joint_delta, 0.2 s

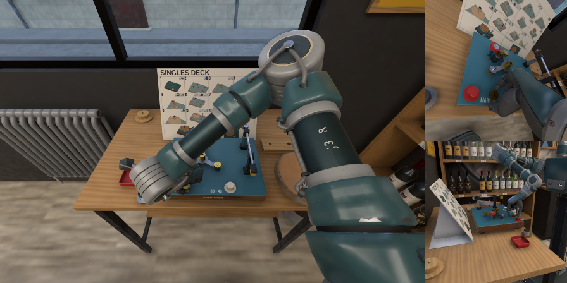R joints 109 14 -119 124 -109 91 -31, 422 -13 864, 0 0 -100, 78 -62 0, 19, tips 14 23 124, 15 69 124, 6 45 63, -10 43 56, -22 42 51. Torso joints 622. Base. Camera 131 -23 1345, 68 -18 -71, -26 -97 0

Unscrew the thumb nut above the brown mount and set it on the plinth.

R506501507500511504498501t500500501i500500500m500500506r500499505l501499504 B500500500
